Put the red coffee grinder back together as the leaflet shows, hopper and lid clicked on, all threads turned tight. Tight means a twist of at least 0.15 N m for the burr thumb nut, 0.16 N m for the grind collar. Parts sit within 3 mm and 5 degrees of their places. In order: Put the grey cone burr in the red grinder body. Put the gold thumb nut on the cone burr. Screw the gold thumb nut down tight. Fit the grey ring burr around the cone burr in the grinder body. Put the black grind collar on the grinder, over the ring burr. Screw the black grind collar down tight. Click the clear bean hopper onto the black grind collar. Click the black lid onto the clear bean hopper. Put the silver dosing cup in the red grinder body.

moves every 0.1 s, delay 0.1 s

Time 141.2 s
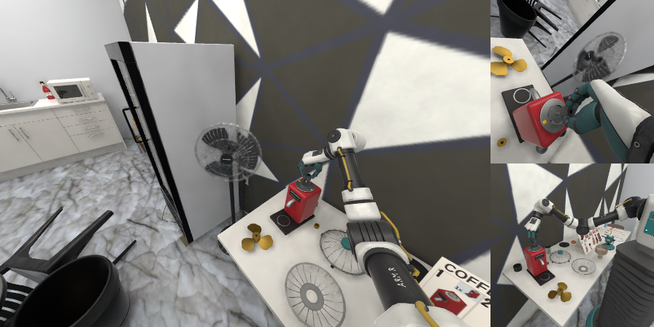C534 R570611395508598515410500544018t516528624i524560625m506561626r490543556l478542550e578595309

R500505502
R500509501
R499511500
R499512499
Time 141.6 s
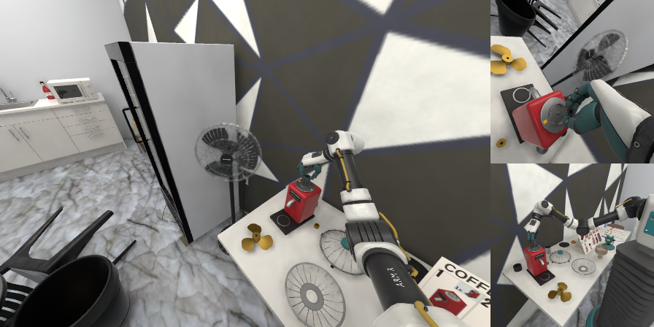C534 R571614396508599515410500544018t516528624i524561625m506561626r490543556l478542550e578595309

R499512499
R500511499
R500510499
R499506499
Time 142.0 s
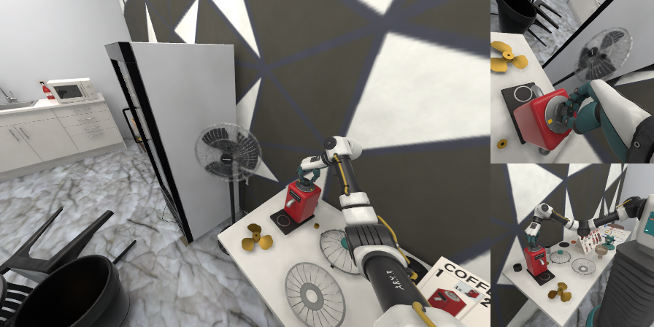C534 R571620397508599515410500544018t517528624i524561625m506561626r490543556l478542550e578597308

Rt499514496
hold
hold
Rt500507498i499496499m500497499
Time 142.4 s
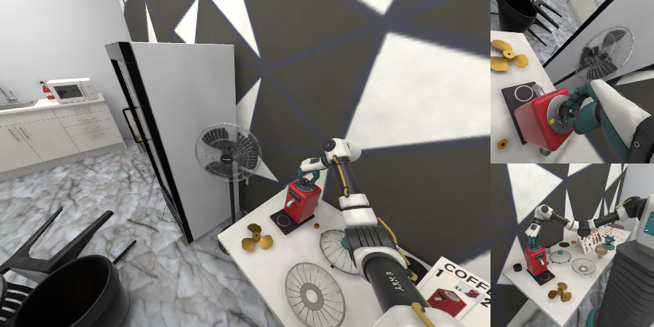C534 R571620396508599515410500544018t516528624i524561625m506561626r490543556l478542550e578598307

R499497499t501500500i500500501m500499500
R499496499t500498500i500502500m500502500
R499494499t500496500i500504500m500504500
R499483498t499490500i500512500m500514500r500499502l500499501
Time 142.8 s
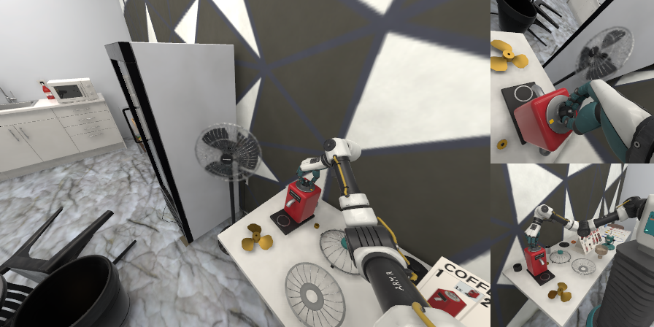C534 R571620397508599515410500544021t517526624i524562626m506562626r490543556l478542550e578598307

R500471496500502501500t499490500i500513500m500513500r500496503l500498505
R504470488500508501500t499495500r500499505l500499504
R508478480499515502500t499500500r500499504l501498504
R510488476499519502500r500501505l501499504
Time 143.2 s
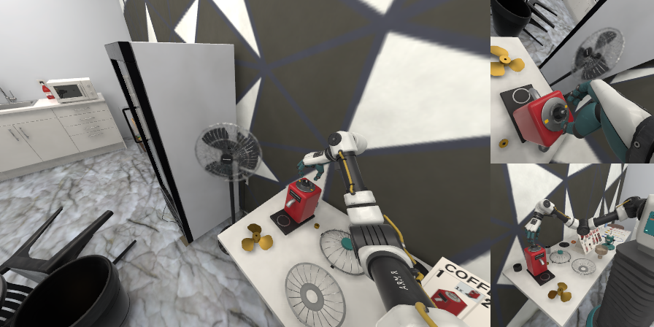C534 R572611394508599515414500550043t516517624i524575625m506575626r490541560l478540555e580596307

R510494476499520503500l501499504
R508500478499519503500r500500503l500501503
R508502480499520503500r500500502l500500501
R507503483499520502500l500500501
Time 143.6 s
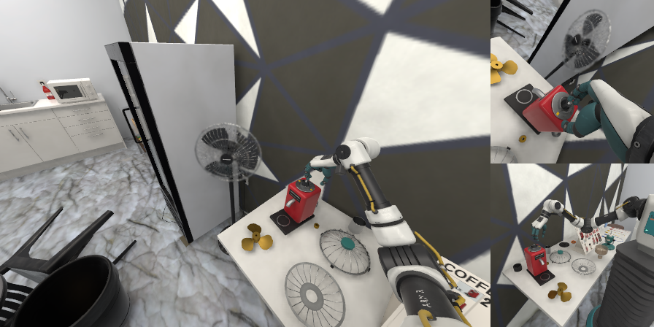C534 R576610385508599511431497572042t515518625i524576625m506575626r490541564l479539559e593598295

R507504484499519502500r500499501
R507505484499519502500
R508506485499520502500
R507508486499520503500
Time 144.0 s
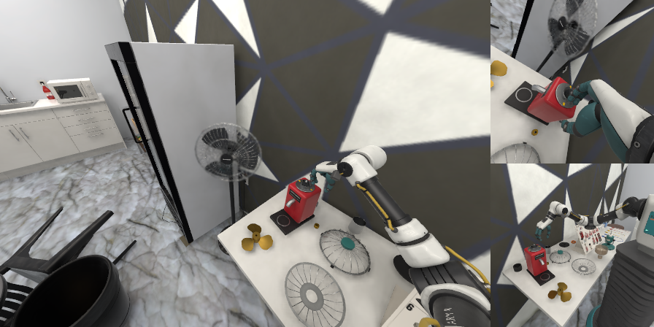C534 R579612379508599508453497588042t515518625i524576625m506575626r490540566l478539560e603596284

R507509487499520503500
R506510489499519503500
R506511490499519502500
R506513491499519502500
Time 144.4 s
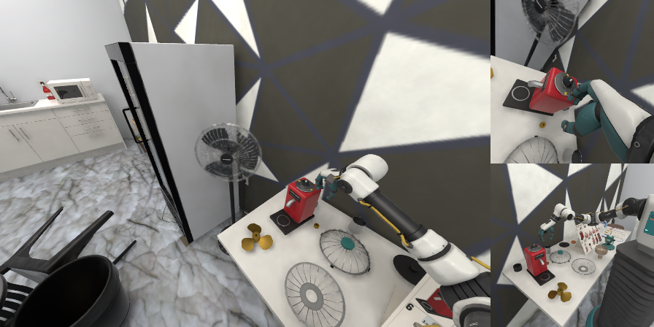C534 R582616374505600505479497598042t515518625i524576625m506575626r490540566l478539560e610592276

R507515492499520502500
R506517493499520502500
R506518494499520502500
R506520496499519502500
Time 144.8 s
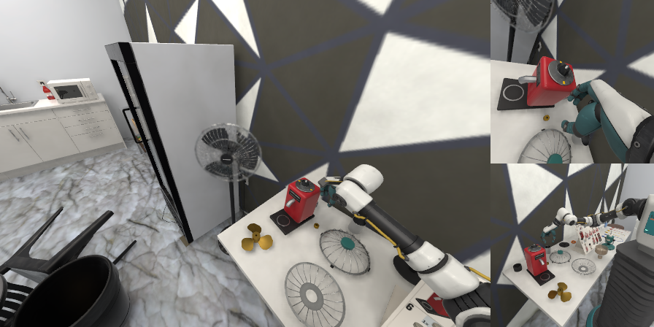C534 R586624371503600502510498599042t515518625i524576625m506575626r490540566l478539560e609598272

R506523499499519502500
R506530501499518502500
R505537504499515502500
R505546508
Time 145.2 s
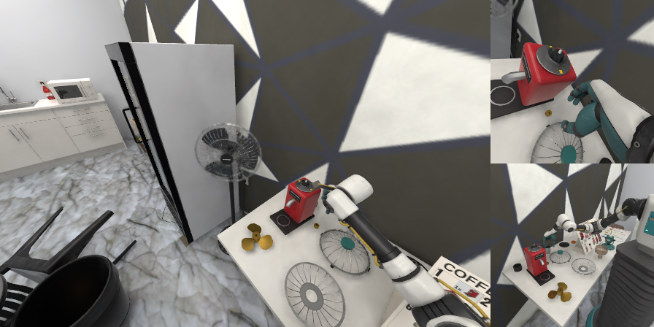C534 R588636371500600500534500594042t515518625i524576625m506575626r490540566l478539560e598611272

R504552511500503500500
R503555512
R501553512
R499545509
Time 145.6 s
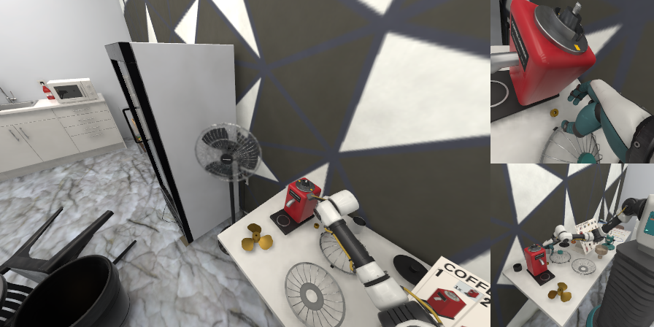C534 R590658376499600499537501593042t515518625i524576625m506575626r490540566l478539560e585621273

R499533504
R499518501
hold
hold
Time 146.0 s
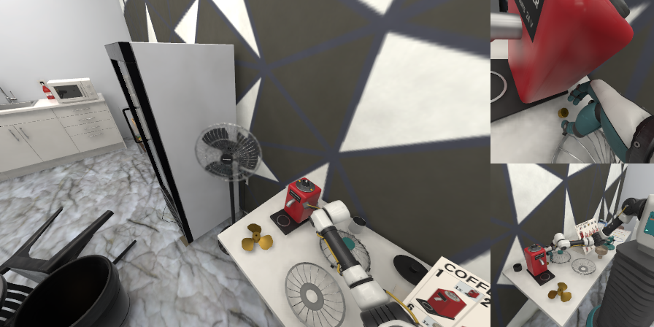C534 R590668377499600500536500593042t515518625i524576625m506575626r490540566l478539560e580623273

R500498499
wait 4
R499498500
R499498501
hold
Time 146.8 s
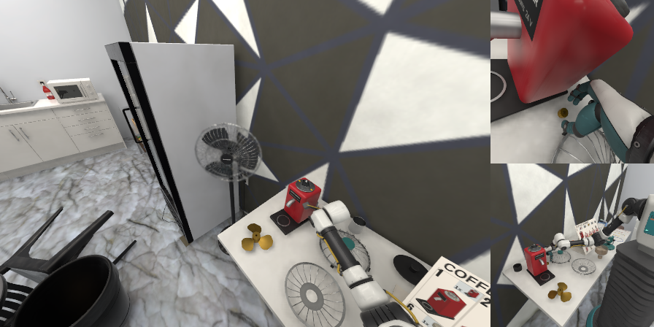C534 R590668377500600500536500593042t515518625i524576625m506575626r490540566l478539560e580623273

hold
hold
R499505499t500505500i499495500m500494500
R500513499500500499500
R500517499t500505500i500495500m500494500
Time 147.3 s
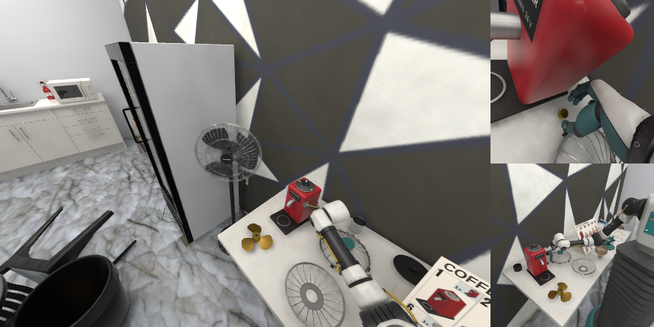C534 R590668377500600500536500593040t515519625i524575625m506574626r490540566l478539560e580624274

R499515499t500505500i500495500m500494500
R499509499t500504500i500495500m500494500
Rt500505500i500495500m500494500
Rt500505500i500495500m500494500
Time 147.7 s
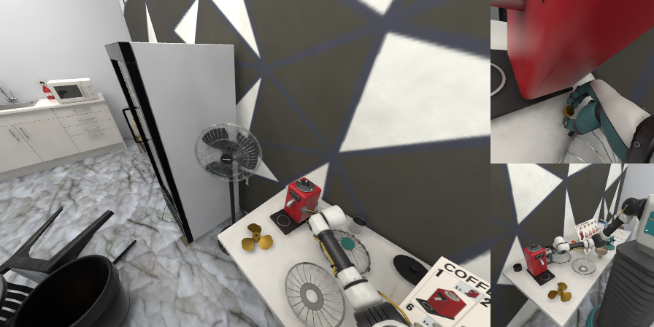C534 R590675377500600500536500593026t515526625i524567626m506566626r490540566l478539560e577625273

Rt500505500i500495500m500494500
Rt500505500i500494500m500499500
Rt500500499i500494500
Rt500503499i500499499m500496498
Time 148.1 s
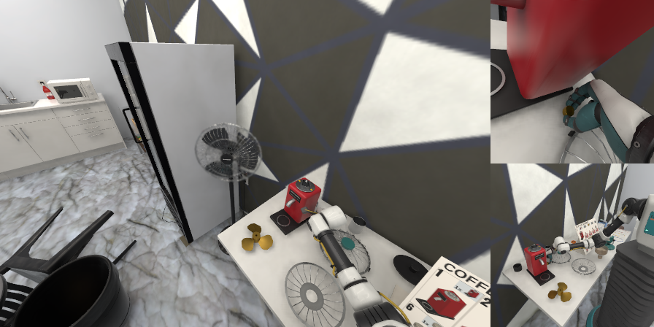C534 R590675377500600500536500593017t515529625i524561626m507562626r490540566l478539560e577625274

Rt501510497i499497498m500493497r500500499l501500499
Rt501516496i499495498m499492497r500500497l501500497
hold
Rr500500497l501500497
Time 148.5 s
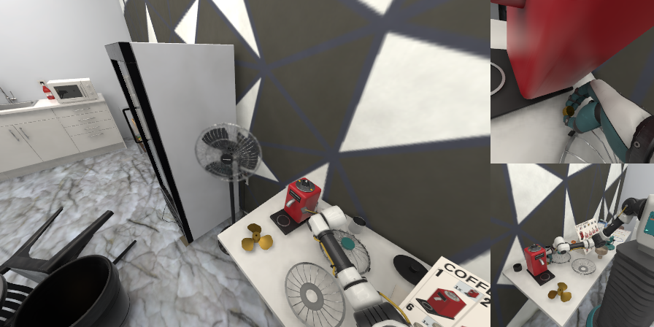C534 R590675377500600500536500593015t515530624i524561625m507560626r490540564l479539559e577625273

Rr500500497l501500497
Ri498493498
R499492499500498500500r500500497l500500498
R500481499500496500500l500500498
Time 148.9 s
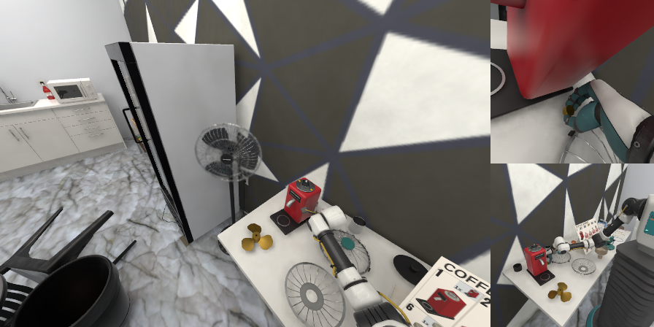C534 R590675377500600500536500593014t515531624i524561626m506559625r490540560l479539555e578625273

R502469498500492500500r500501497
R504459497500488500500
R506455496500484500500l500501499
R507456495500482500500r499501499
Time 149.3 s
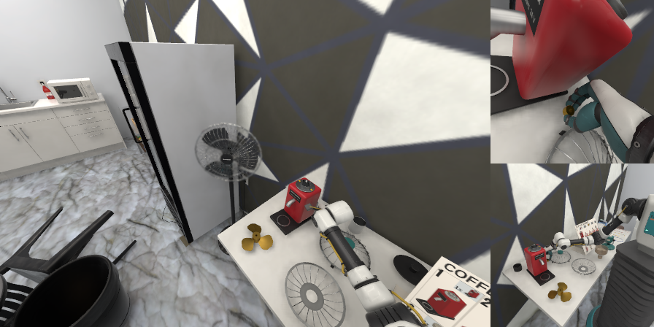C534 R591662376500600500524500597014t515531624i524561626m506559625r491540558l479539553e589619272

R506460495500481500500t502515495i499492497m500492497l500501499
R505462496500481500500t502516495i499491497r499501499l500501499
R504463498500481500500t502518494m500491496r500501499l500501499
R503465499499482501500i498491497r500502499l500501499
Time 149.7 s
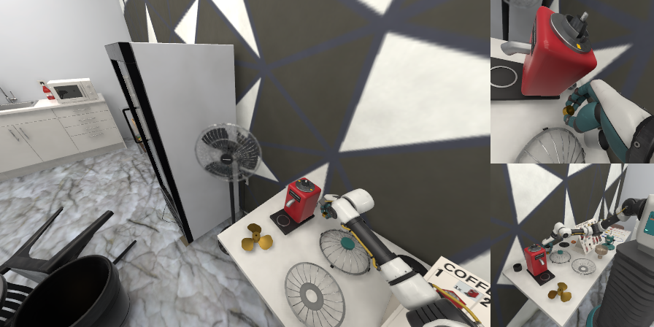C534 R594647375501600500498500600014t515531624i524560625m506559626r490541557l478541552e604604271

R501466500499482501500
R500466502500482500500t502517495
R497467504500481500500
R495468505500481500500
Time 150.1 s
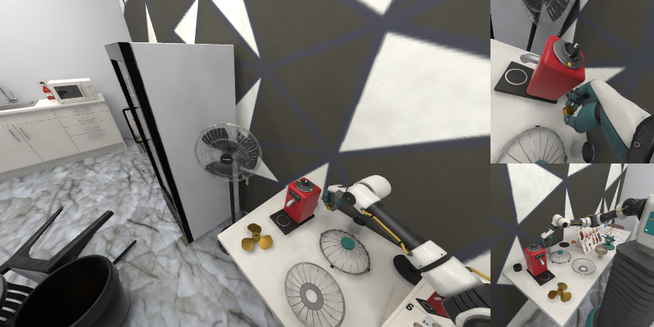C534 R595636375501600500476500597013t515531624i524561625m506559626r490543556l478541551e611594272

R492469508500482501500
R489471510500482500500
R485473513500481500500
R482475515500481500500
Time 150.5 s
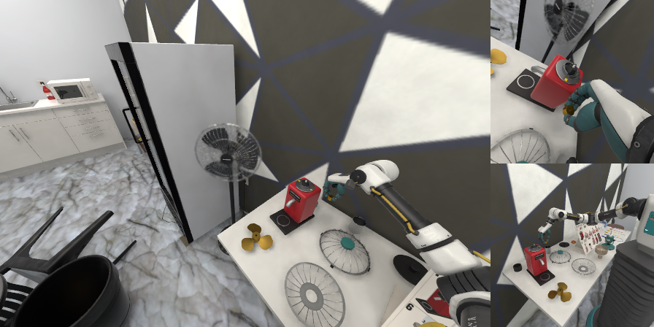C534 R591623379501600500449500586013t515531624i524561625m506559626r490543556l478541551e606592283

R479477517500482500500
R476479519500482500500
R472482522500482500500
R469485525500482500500
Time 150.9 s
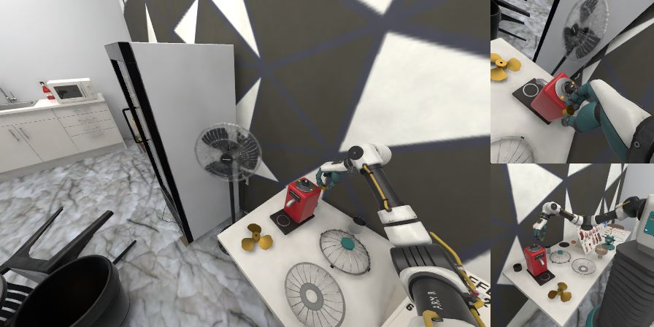C534 R583614386500600500429500570013t515531624i524561625m506559626r490543556l478541551e591595300

R469490524500484499500
R473495520500488499500
R481498512500493499500
R491498504i498490496
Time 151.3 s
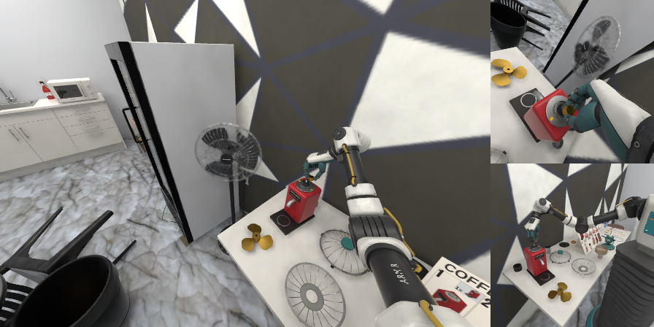C534 R573612395500600500417501555013t515531624i524561625m506559626r490543556l478541551e578591311

hold
R501498498
hold
hold
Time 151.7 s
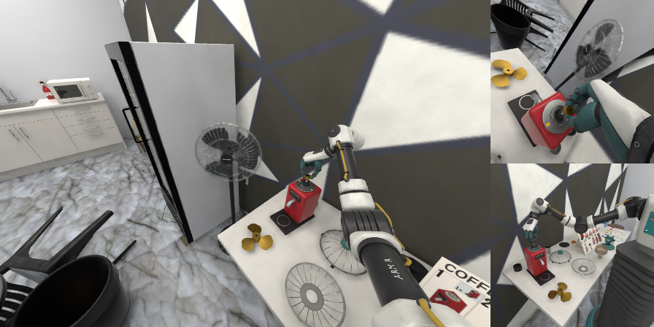C534 R571612396501600500415501553013t515531624i524560625m506559625r490543556l478541551e575589314

hold
hold
hold
hold
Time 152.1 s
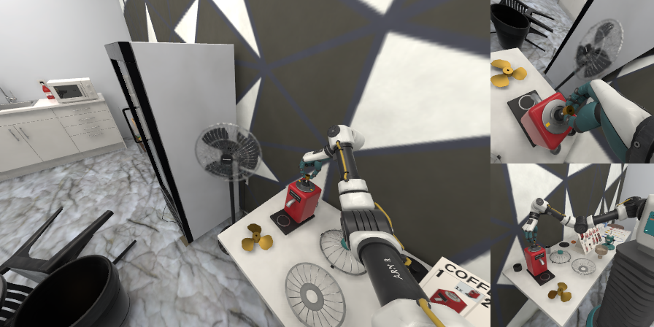C534 R571612396501600500416501554013t515531624i524560625m506559625r490543556l478541551e575589314

hold
hold
R499498497
hold
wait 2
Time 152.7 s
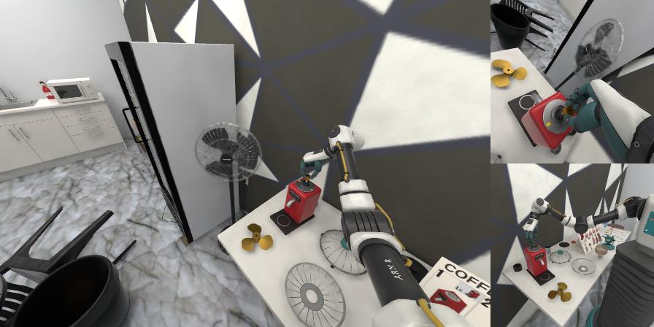C534 R571612396501600500416501554013t515531624i524560625m506559625r490543556l478541551e575590313

R499501498501500501500
R499505498
R500509498
R499509498500503500500
R499506498500520500500
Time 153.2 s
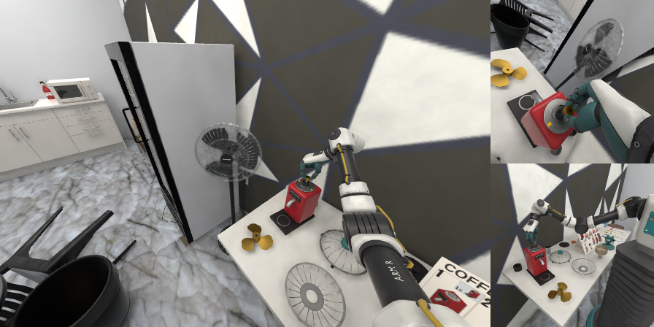C534 R571615396500600500416500554013t515531624i524560625m506559625r490543556l478541551e576592312

R499501498500538500500
R499499497500550500500
R499499498500555501500
R499499498500557501500
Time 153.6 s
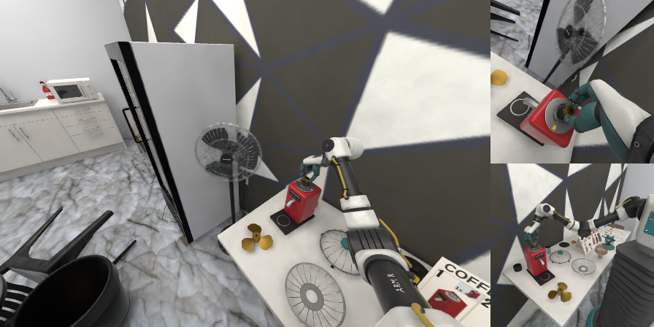C534 R571616396500600500446500584013t514531624i524560625m506559626r490543556l478541551e578600305

R499499498500558500500t504517495i497490497
R499499498499557500500
R499499498499558500500
R499499498499557500500
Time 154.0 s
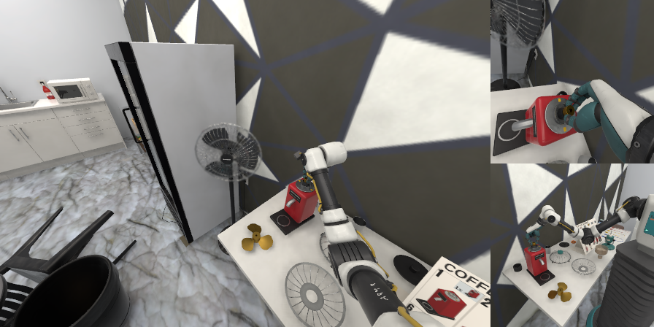C534 R571616396499600501520500598013t515531624i524561625m506559625r490543556l478541551e566609304

R499499498499558500500
R499499498499557500500
R499499498499557499500
R499499498499553499500
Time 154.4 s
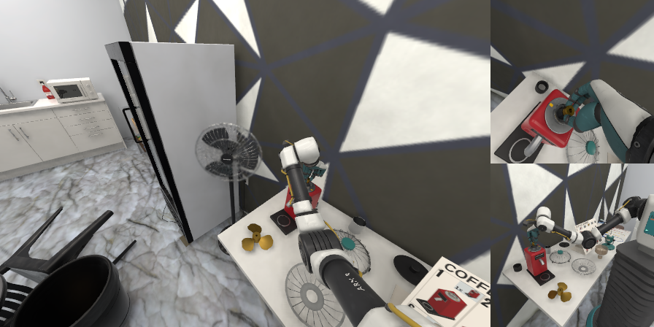C534 R572616396498600501583501555014t515531625i523560625m506559625r490543556l478541551e549605311

R498499498499549499500
R499499498500540500500
R499499498500523500500m501493497
R499499498500508500500
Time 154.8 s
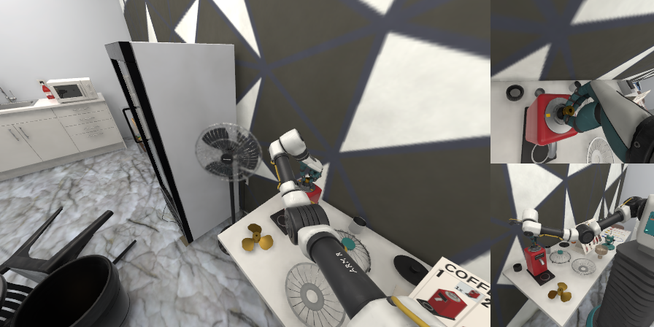C534 R572616396500600500600500491014t515531625i523560625m506559625r490543556l478541551e540590320

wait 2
Rt501512497i499493498m500495498
Rt500503500i500498500m500499500
Rt500498500i500502500m500502500
R499499498t500497500i499504500m500504500
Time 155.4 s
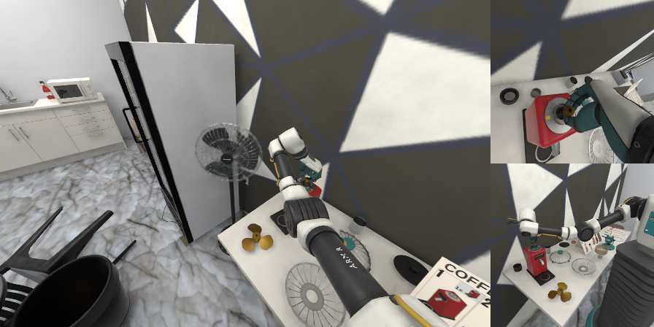C534 R572616396500600500599500483016t515529625i524561626m507560626r490543556l478541551e540587322

Rt500494500i499507500m500509500r500500501l500500501
Rt500494499i500508499m500510499r500498504l500499503
Rt500497500i500505500m500506500r500499503
Ri500501500r500498506l501498505
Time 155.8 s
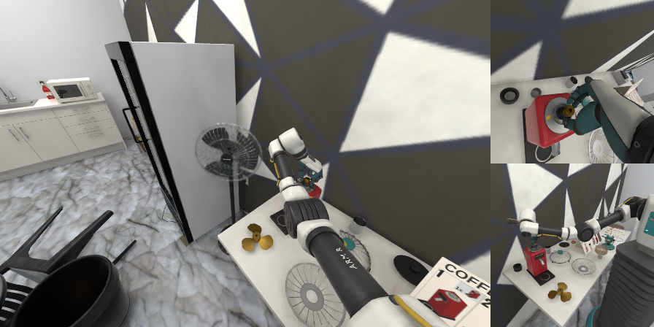C534 R572616395500600500599500484031t515523624i524569625m507570625r490542559l478540553e540588321

R499498499500495500500t500501500m500499500r500500504l501500503
R499497499500480500500r500500504l500500503
R499497499501466500500r500500502l500500502
R499497498501455500500r500500502
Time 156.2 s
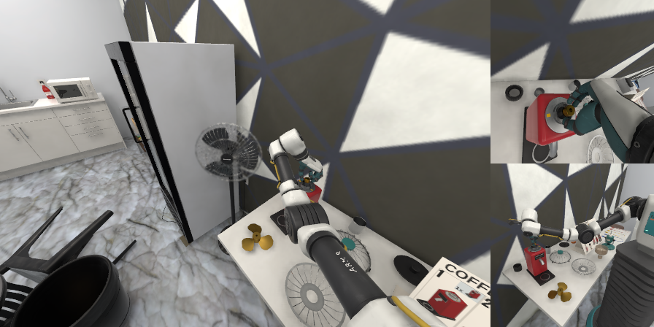C534 R572616396499600500600501508029t515524625i523569625m507569625r490541564l478540557e542595317

R499497498501450500500r500500502l501500502
R500497498500447499500
R500497499500446499500r500499501l501500501
R499498499501446500500
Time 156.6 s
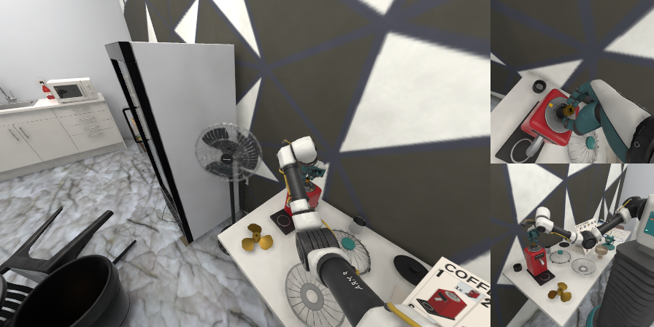C534 R571616396500600500576500565029t515525625i523569625m507569625r490541566l479540559e548606311

R499498499501445500500
R500498498500446500500
R500497498500446500500
R500498499500446501500
